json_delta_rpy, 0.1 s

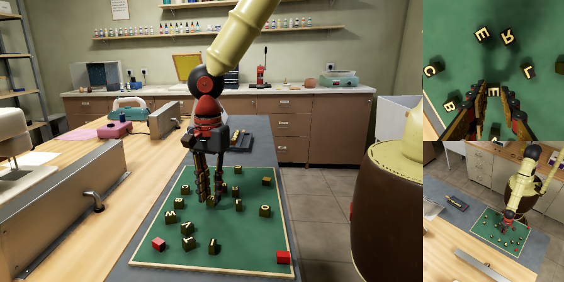R 530 232 56, 0 0 -100, -100 4 0, 23. Base. Camera 246 771 400, 43 -84 -32, -89 -45 -4

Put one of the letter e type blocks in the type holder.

{"arm": {"position": {"x": 0.7, "y": -3.6, "z": 8.7}, "grip": 0.13}}
